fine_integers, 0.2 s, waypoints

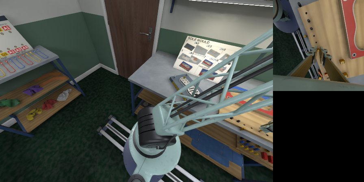R -494 -401 67, 0 0 -100, -43 -90 0, 10. Base. Camera 23 147 595, 36 -52 -77, -83 -56 0
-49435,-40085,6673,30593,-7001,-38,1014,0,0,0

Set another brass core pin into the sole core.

-46098,-41081,8373,30869,-5660,-35,47,8,-5,1
